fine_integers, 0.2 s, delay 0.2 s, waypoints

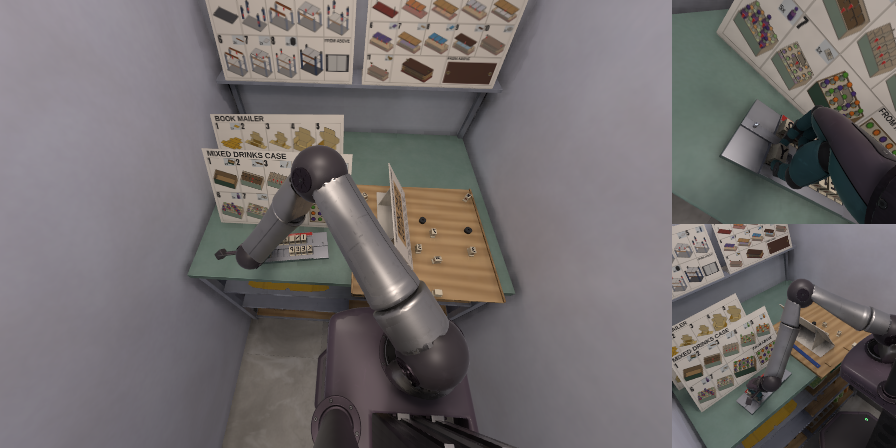R 394 426 39, 1 -1 -100, 99 11 1, 9, tips 15 29 124, 15 63 125, 6 45 63, -10 42 56, -22 41 51. Base. Head 3 57. Camera 12 160 842, 54 2 -84, 5 -100 0
39412,42619,3912,20811,23341,-85,937,1519,2922,12378,1532,6260,12478,646,4458,6264,-1043,4194,5602,-2180,4136,5108,0,0,0,485,10009

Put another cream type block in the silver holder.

39385,42555,3942,20817,23320,-77,0,1613,4219,12022,1719,5025,12084,644,4463,6259,-1018,4180,5646,-2133,4137,5109,-44,21,-1,479,10007
